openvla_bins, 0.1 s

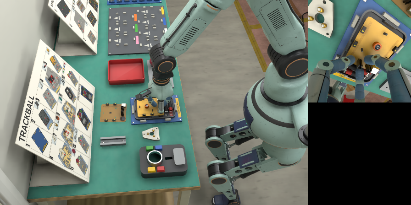R 20 12 1193, -3 60 80, -8 -80 60, 22, tips 0 -19 147, 16 9 146, -17 10 147. Base. Camera 972, 1 -63 -78

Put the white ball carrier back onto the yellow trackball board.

128 124 123 128 129 129 43 128 126 128 130 129 128 126 129 128 128 128 128
